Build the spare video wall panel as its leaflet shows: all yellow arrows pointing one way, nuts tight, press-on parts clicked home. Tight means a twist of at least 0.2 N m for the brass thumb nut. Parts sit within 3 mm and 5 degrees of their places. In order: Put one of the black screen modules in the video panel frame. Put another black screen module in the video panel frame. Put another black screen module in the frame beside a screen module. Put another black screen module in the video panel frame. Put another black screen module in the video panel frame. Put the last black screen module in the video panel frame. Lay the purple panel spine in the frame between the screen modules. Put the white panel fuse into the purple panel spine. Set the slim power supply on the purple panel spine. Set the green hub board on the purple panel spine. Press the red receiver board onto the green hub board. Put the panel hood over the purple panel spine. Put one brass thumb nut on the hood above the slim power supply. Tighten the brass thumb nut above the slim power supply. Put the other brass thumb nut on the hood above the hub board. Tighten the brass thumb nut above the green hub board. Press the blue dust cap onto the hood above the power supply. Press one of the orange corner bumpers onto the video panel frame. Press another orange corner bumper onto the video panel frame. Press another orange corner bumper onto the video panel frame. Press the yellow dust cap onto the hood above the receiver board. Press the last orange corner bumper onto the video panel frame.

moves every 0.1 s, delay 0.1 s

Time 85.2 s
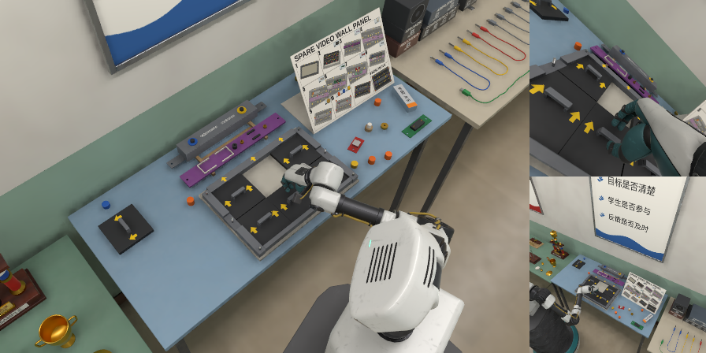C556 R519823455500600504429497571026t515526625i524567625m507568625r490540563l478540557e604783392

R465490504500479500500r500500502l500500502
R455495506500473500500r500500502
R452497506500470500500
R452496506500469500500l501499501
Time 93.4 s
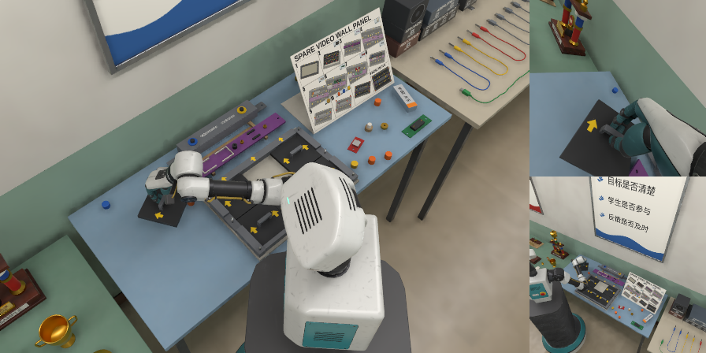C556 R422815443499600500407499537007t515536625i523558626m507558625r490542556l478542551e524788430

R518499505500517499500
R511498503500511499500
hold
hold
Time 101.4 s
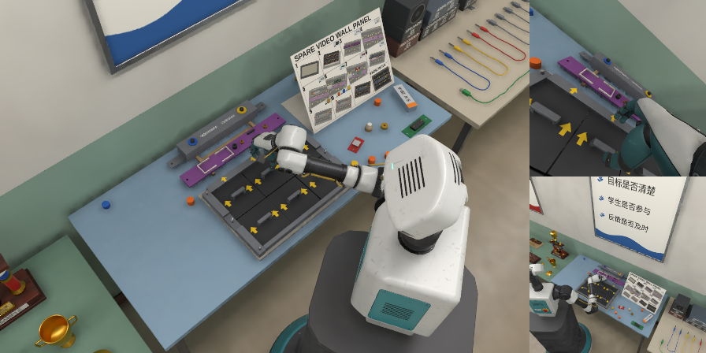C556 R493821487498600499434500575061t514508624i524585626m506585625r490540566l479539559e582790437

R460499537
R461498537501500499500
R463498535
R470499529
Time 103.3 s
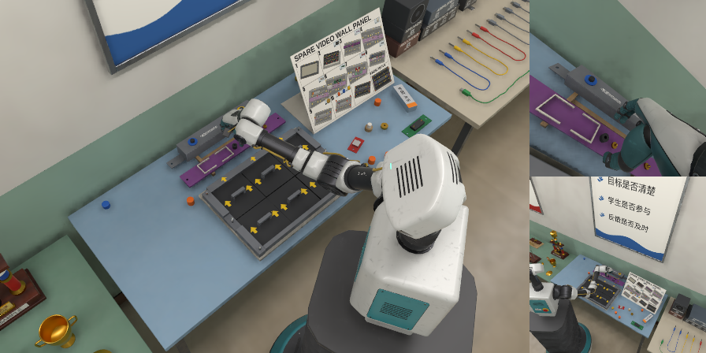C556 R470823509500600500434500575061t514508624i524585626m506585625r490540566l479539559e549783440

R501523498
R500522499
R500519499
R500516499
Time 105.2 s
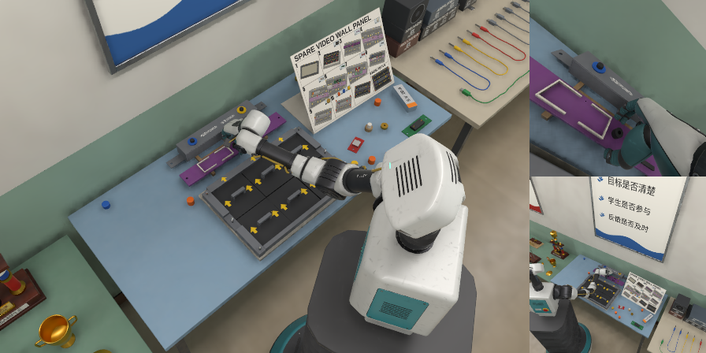C556 R470832509500600500434500575053t515513625i523581625m506581625r491540562l479540555e548784438

R510460489r499500497l500500498
R523474476
R533489465500501500500t501523496r500501497l500501498
R537495462
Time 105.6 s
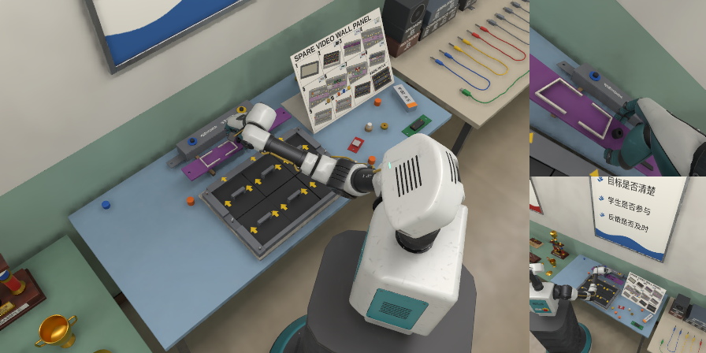C556 R478821500500600501435499576052t515513625i523581625m506581625r490540559l479540553e561788438

R536496462
R535497462r499501498l500501499
R535498462499501500500
R536498462
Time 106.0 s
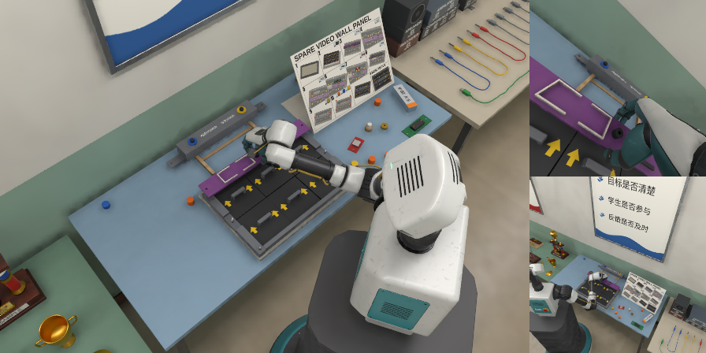C556 R493821484499600501435499576052t515513625i523581625m506581625r490542556l478541551e582791435

R535497464r500502499
R533497465
R528497470
R521498477
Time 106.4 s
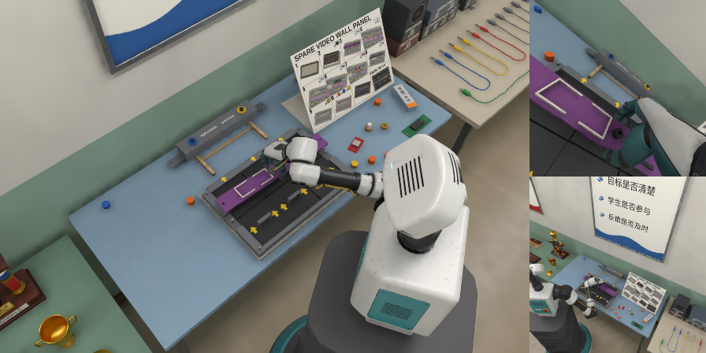C556 R507821470499600501436499577052t515513625i523581625m506581625r490543556l478541551e599790431

R512498485500501499500
R504498493
hold
hold
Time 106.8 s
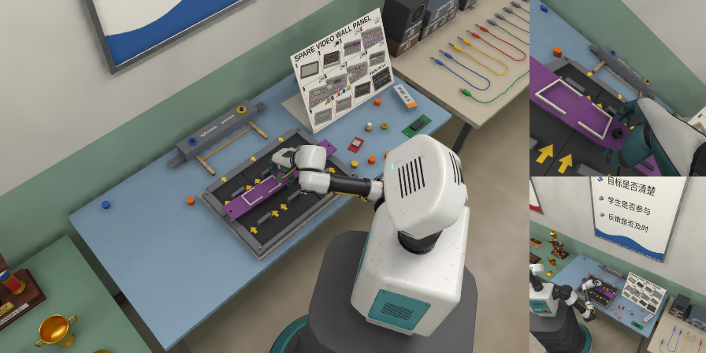C556 R510821467500600500437500577052t515513625i523581625m506581625r490543556l478541551e603790429

hold
hold
R499498499
hold
hold
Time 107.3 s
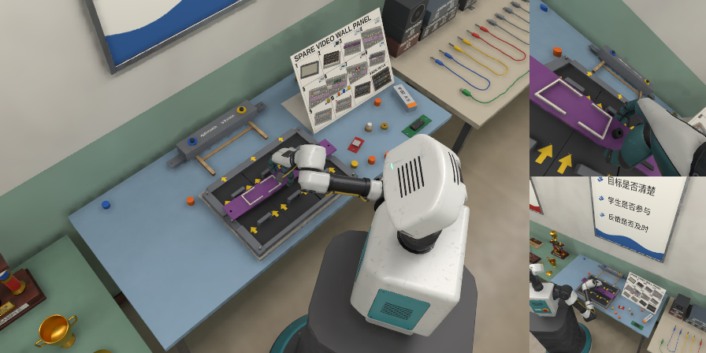C556 R510821467500600500436500577052t515513625i523581625m506581625r490543556l478541551e602790429

hold
R499498499
R499498499501499499500
R498499498501499498500
R498500498502499497500
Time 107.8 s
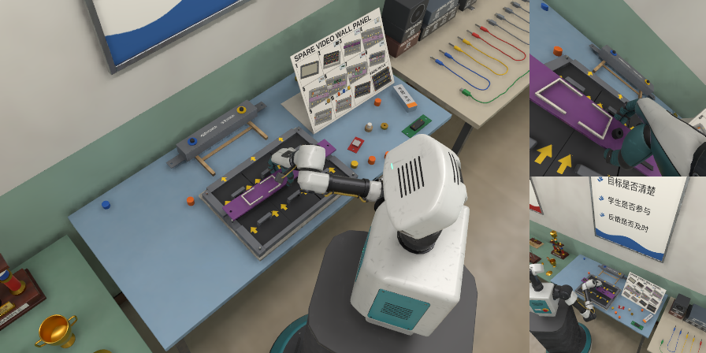C556 R510822467502600501436500577052t515513625i523581625m506581625r490543556l478541551e601791428

R498500498502498497500
R498500498502498497500
R498500499502499498500
hold
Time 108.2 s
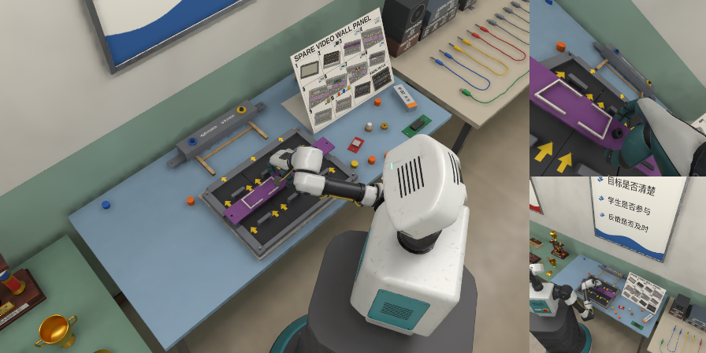C556 R510823467505600504434501575052t515513625i523581625m506581625r490543556l478541551e598794424

R499499499
R500500499
R500501499
R500501499
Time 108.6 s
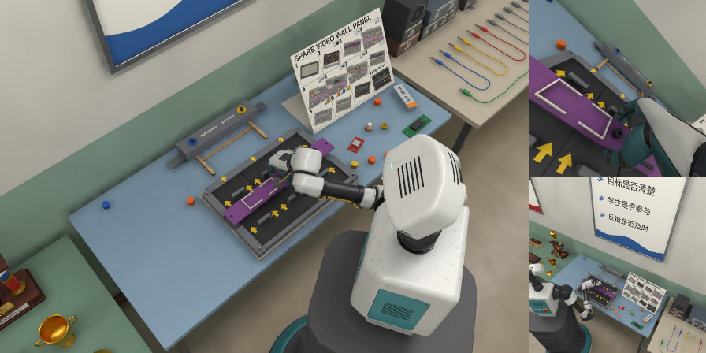C556 R510824467505600504434500575052t515513625i523581625m506581625r490543556l478541551e598794423

R499502498
R499502498
R499501499
hold
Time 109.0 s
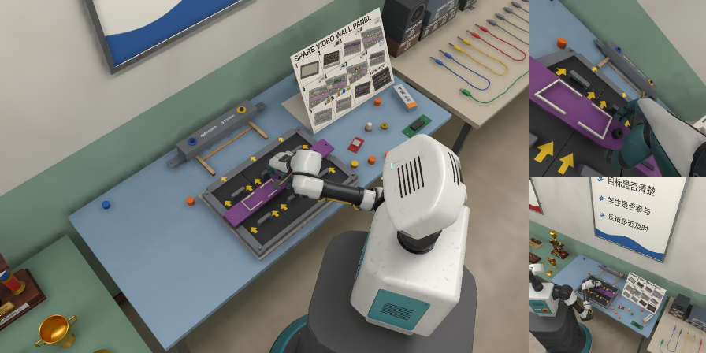C556 R509826467505600504434500575052t515513625i523581625m506581625r490543556l478541551e598795422

hold
hold
R500499499
R500502499499500500500
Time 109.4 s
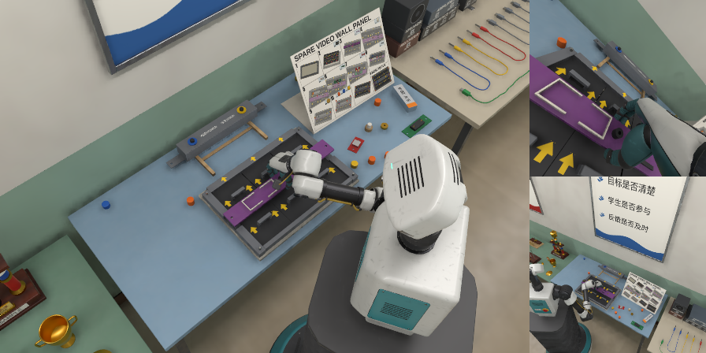C556 R509826467505600504434500575052t515513625i523581625m506581625r490543556l478541551e598795422

R500502499
R499501499
R499500499500500501500
hold
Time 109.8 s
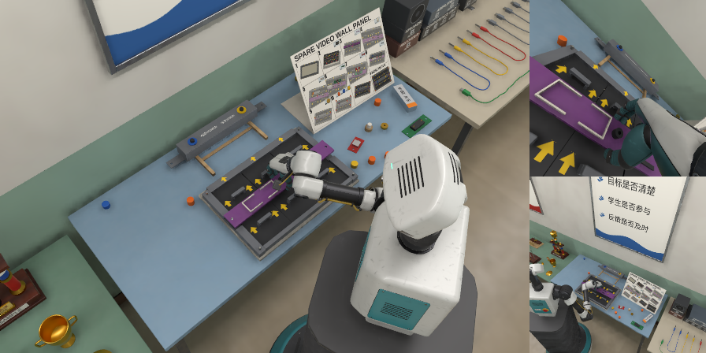C556 R509828467505600503434501575052t515513625i523581625m506581625r490543556l478541551e598795422

R500498499
R500499499
R500500499499500501500
R500500498
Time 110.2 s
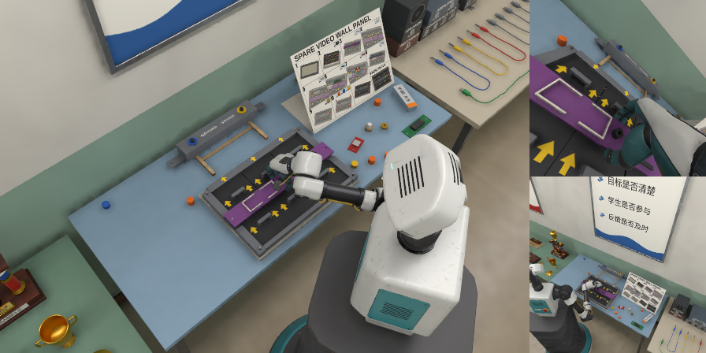C556 R509829467504600502434501575052t515513625i523581625m506581625r490543556l478541551e599794422

hold
hold
hold
R500500499500500501500
R500504500
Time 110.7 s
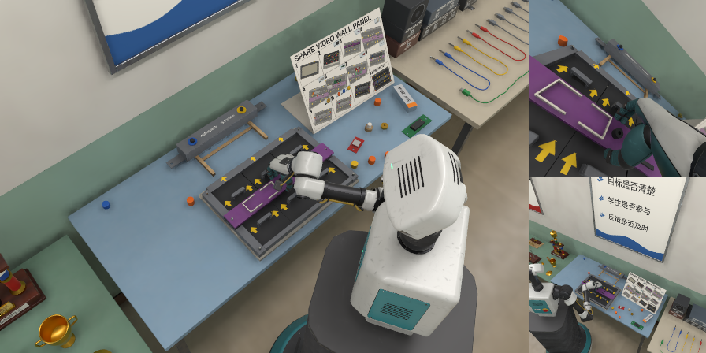C556 R510829467503600502434501575052t515513625i523581625m506581625r490543556l478541551e600794422

R500506500499500501500
R499505499
hold
R499499499
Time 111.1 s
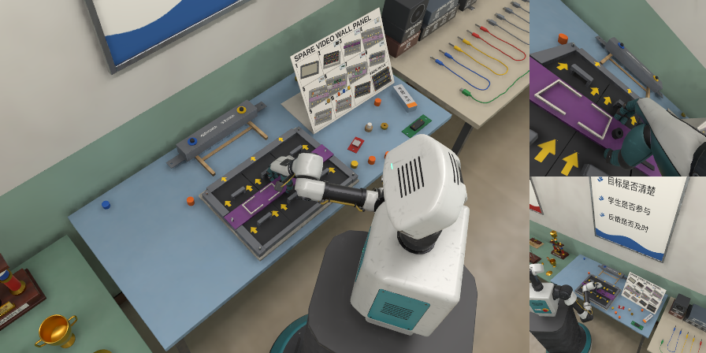C556 R510833467502600501434501575052t515513625i523581625m506581625r490543556l478541551e600794421

R500498499
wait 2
R500499499t500512499i500495500m500494499
Rt500501500i500500501m500499500
Rt500498500i500502500m500502500
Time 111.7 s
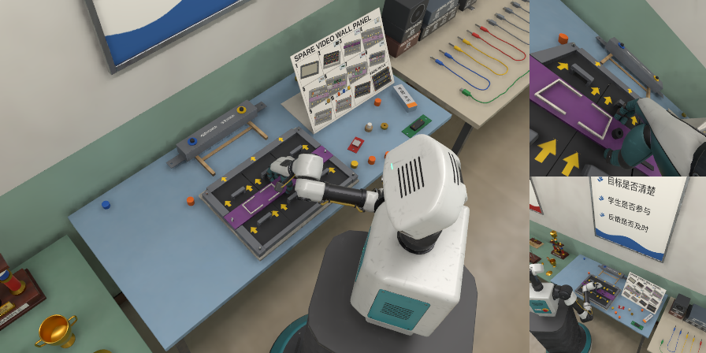C556 R510833467502600501434500575053t515513625i524581625m506581625r490543556l478541551e601794421

R499499499t500496500i500504500m500504500
hold
hold
R500495499
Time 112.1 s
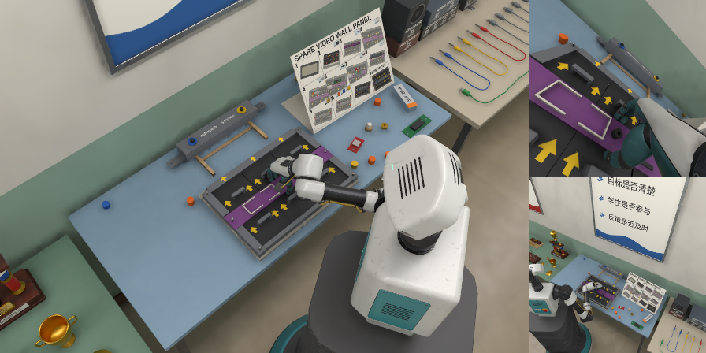C556 R510833467502600501434500575061t515509625i524585625m506585625r490543556l478541551e600794421

R500488499
R499480499r500498504l500500502
R499475499r500499503l500499503
R499475499i500499500r500498507l501498506
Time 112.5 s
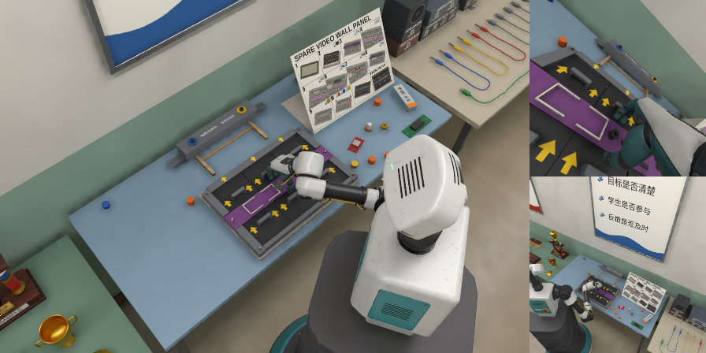C556 R510827467502600501434500575062t515509625i524585625m506585625r490542558l478541552e601792425

R499478500r500500504
R499486499r500500504l500500503
R499493499r500500502l500500502
R499497499r500500502l500500502
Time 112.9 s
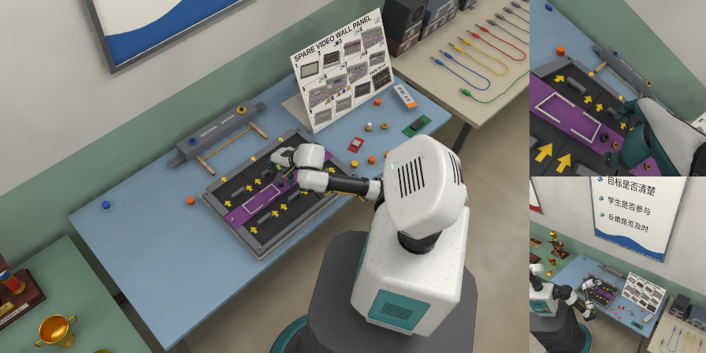C556 R510820467502600501434501575061t515508625i524585625m506585625r490541563l478540558e601790429

hold
Rr500499501
Rr500499501
Rt500498500i499503500m500495498
Rt501492501i497510501m499478489
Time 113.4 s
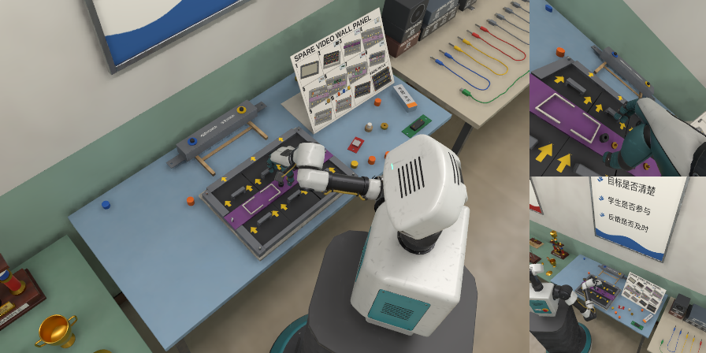C556 R510820467502600501434501575061t515508625i523585626m506584625r490540566l478539559e601790430

Rt500485500i494515500m499465472
Rt501483498i494514498m500468458
Rt500488497i495510497m501482467
Rt500494498
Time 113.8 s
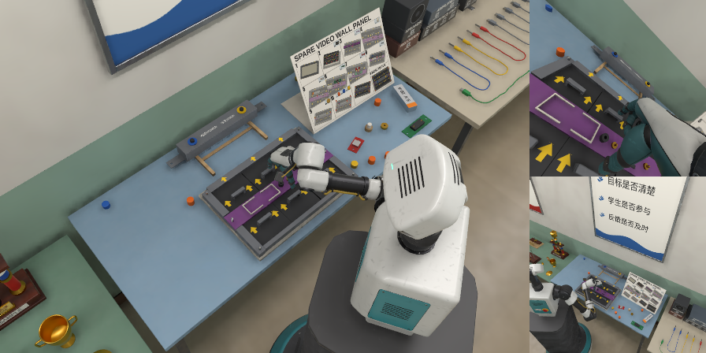C556 R510820467502600501434501575068t515490624i516603624m506545583r490540566l478539559e601790430

Rm501498493
Rm500500494
Rm500500496
hold
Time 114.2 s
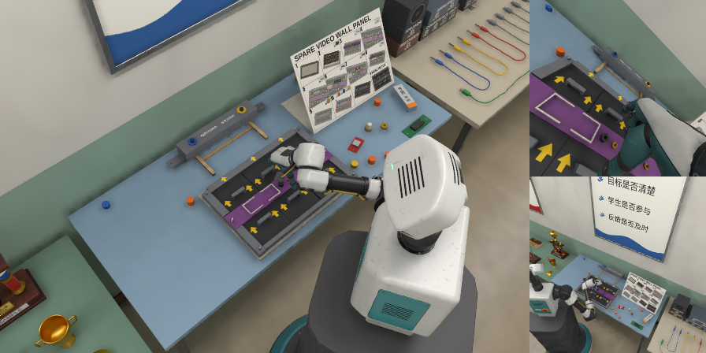C556 R510820467502600501434501575071t515488623i515605623m506543574r490540566l478539559e601790430

hold
Rt500508502i499493502
Rt500518502i499481502
Rt500516501
Rt500511500i500488500
Rt500510500i501489500
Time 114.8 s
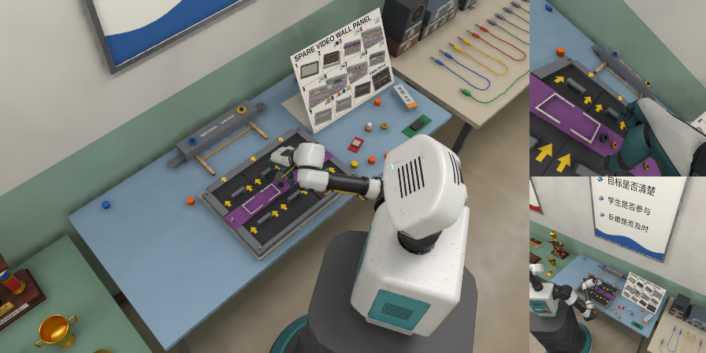C556 R510820467502600501434501575046t515505625i514587625m506543574r490540566l478539559e601790430

Rt500513500i500488500
Rt500512500i500488500
Rt500509500
Rt500509500i500494500
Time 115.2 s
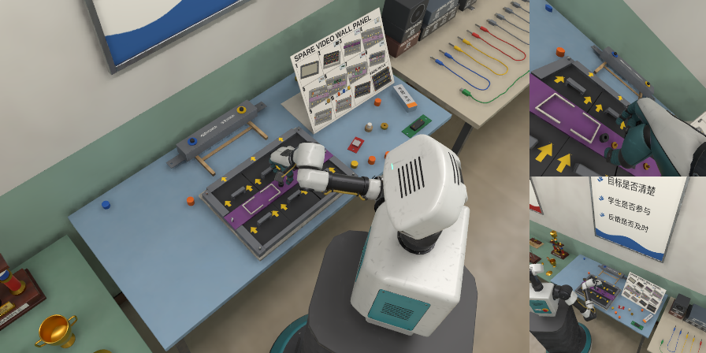C556 R510820467502600501434501575025t515518625i515574626m506543574r490540566l478539559e601790430

Rt500499500
Rt501506498i501489498m500500498r500500499l501500499
Rt500503499i500496499m500501500r500500501l501500500
Rt501511498i501492498m500500498r500500499l500500499
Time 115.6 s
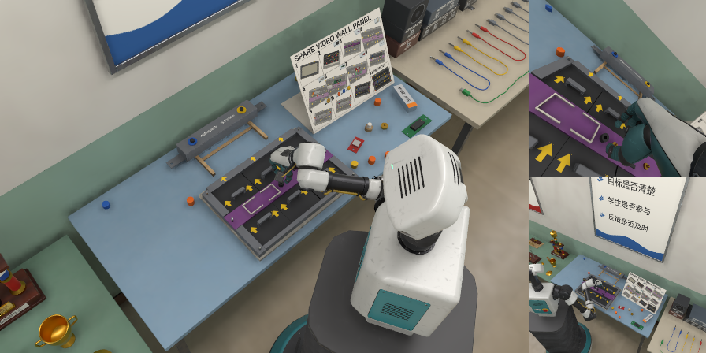C556 R510820467502600501434501575015t515524624i516565625m506543573r490540565l479539559e601790430

Rt500499501i500502501m500500501r500500501l500500501
Rt500505499i500495499m500500499r500500499l500500499
Rt499496501i499505501m500500502r500500501l500500501
hold
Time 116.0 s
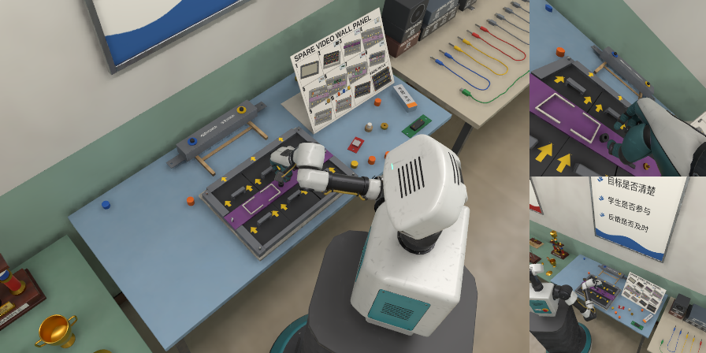C556 R510820467502600501434501575009t515529623i516562624m506543573r490540565l479539559e601790430

hold
B498499500
B493497500
B484495500
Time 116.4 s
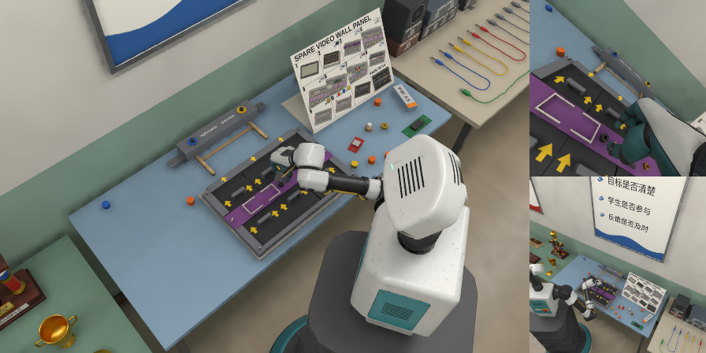C556 R510820467502600501434501575015t515525624i515568625m506543575r490540566l478539560e603790430

B475492500
B468489499
B461487499
B455485500
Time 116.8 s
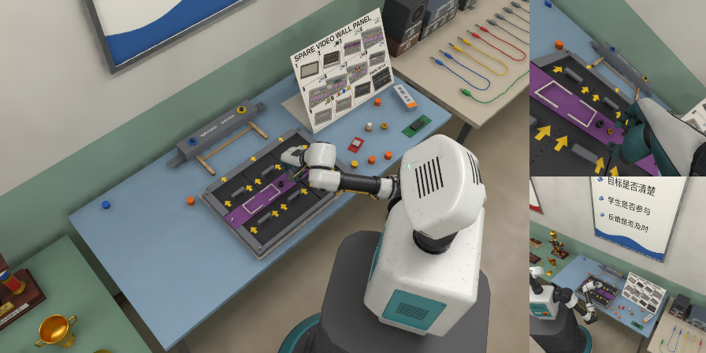C556 R523820467502600501434501575015t515525624i515568625m506543575r490540566l478539560e618789430

B451484500
B450483499
B449483499
B450483499
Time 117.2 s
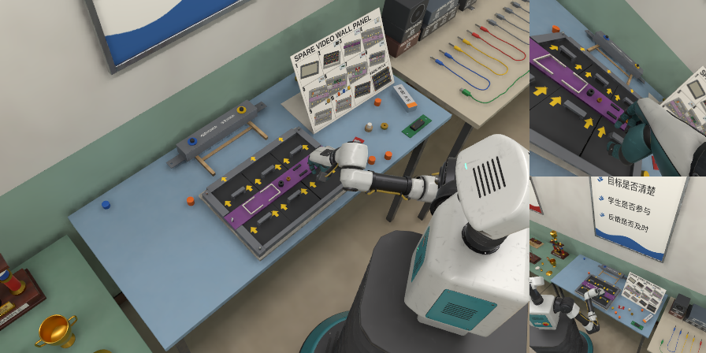C556 R546820467502600501434501575015t515525624i515568625m506543575r490540566l478539560e640790429

B452484500
B456485500
B462487499
B469490499
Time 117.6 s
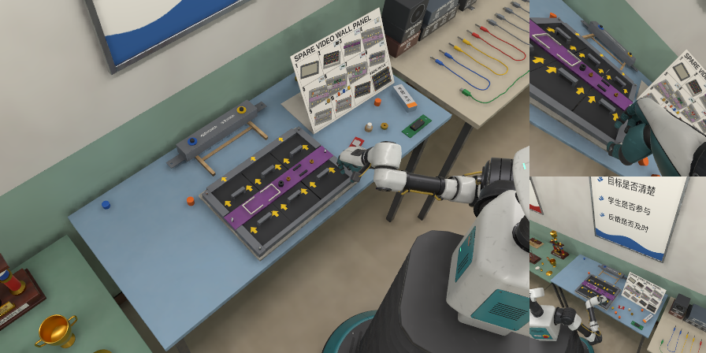C556 R568820467502600501434500576015t515525624i515568625m506543575r490540566l478539560e660790429

B477493500
B486495500
B494498500
hold
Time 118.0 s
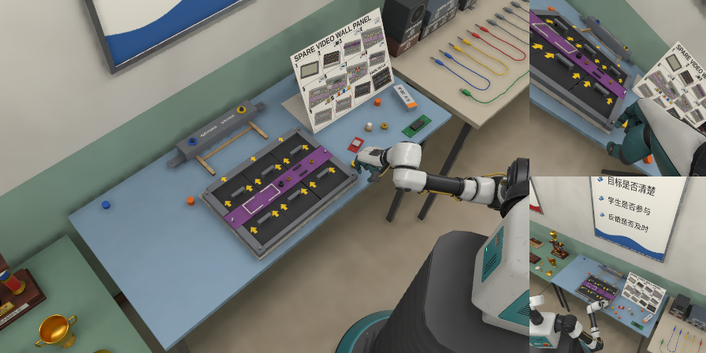C556 R577820466502600501435500576015t515525624i515568625m506543575r490540566l478539560e667791428

hold
hold
hold
hold
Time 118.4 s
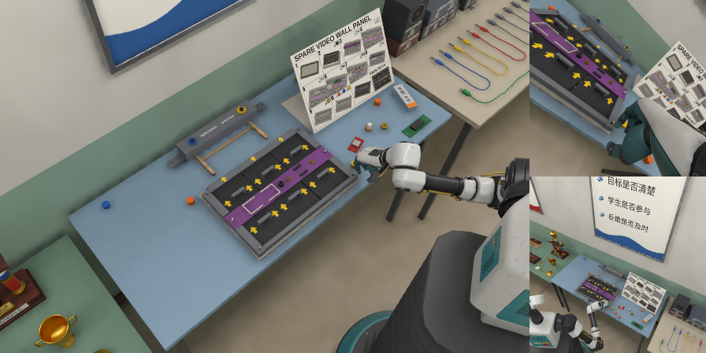C556 R576820466502600501435501576015t515525624i515568625m506543575r490540566l478539560e668790429

hold
hold
hold
R501499510500503500500
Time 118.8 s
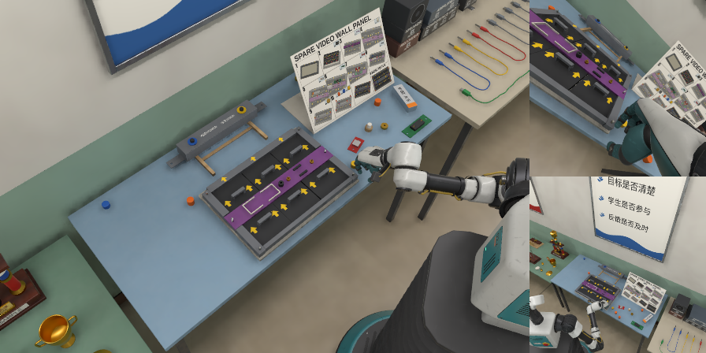C556 R577820466502600501435501576015t515525624i515568625m506543575r490540566l478539560e668790429

R505499523500505500500
R508500537500508500500
R510501546500510500500
R511500551500512501500
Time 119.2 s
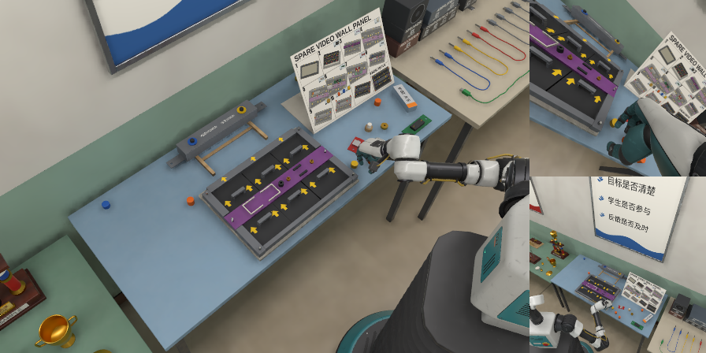C556 R580820481502600500443501582015t515525624i515568625m506543575r490540566l478539560e672778444

R511499552500513501500
R512499553500513501500
R512499554501512501500
R512500554501512500500
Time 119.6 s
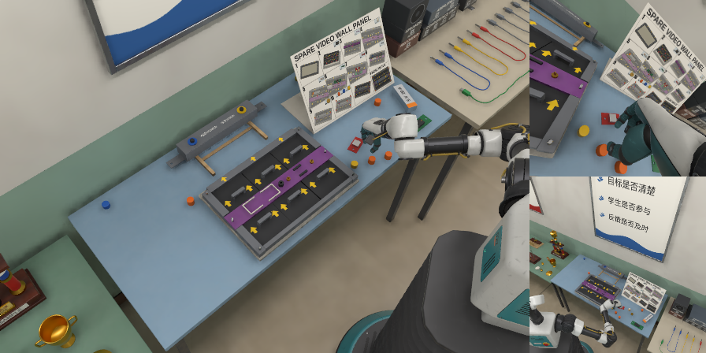C556 R585821503501600500459501591015t515525624i515568625m506543575r490540566l478539560e673763456

R512500553501512500500
R511500551501512501500
R511500547501511501500
R508500537500509500500
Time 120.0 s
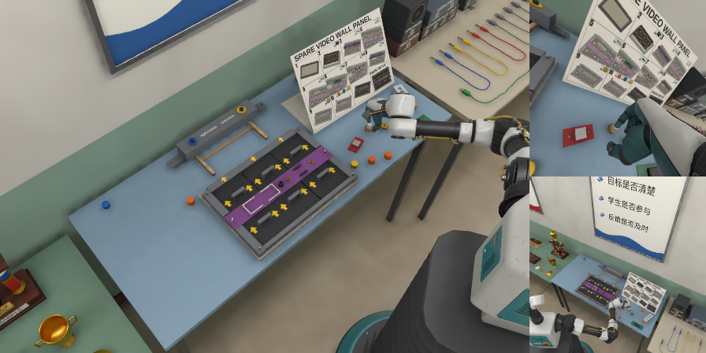C556 R590821526500600500475500597015t515525624i515568625m506543575r490540566l478539560e666764458

R506500525500506500500
R503499512501503500500
hold
hold
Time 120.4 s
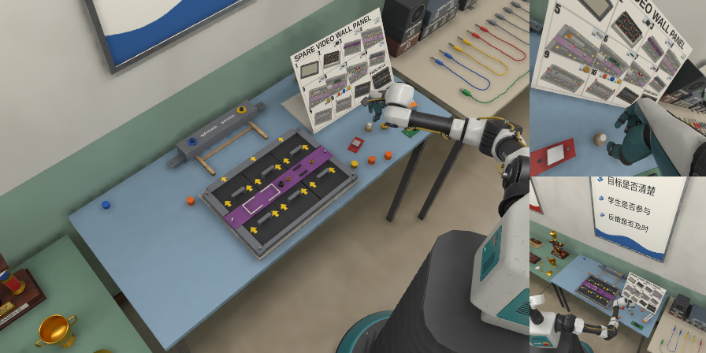C556 R592822533500600500481500598015t515525624i515568625m506543575r490540566l478539560e662766458

R500499498
hold
R499504499
R499512500
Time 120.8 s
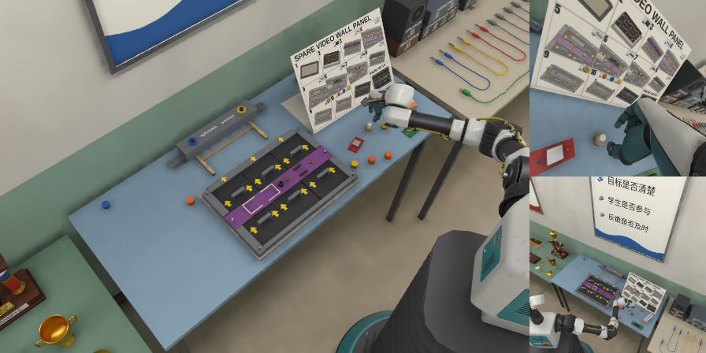C556 R592822533500600500481500598015t515525624i515568625m506543575r490540566l478539560e661767458

R498519499
R498522499
R499522499
R500519499
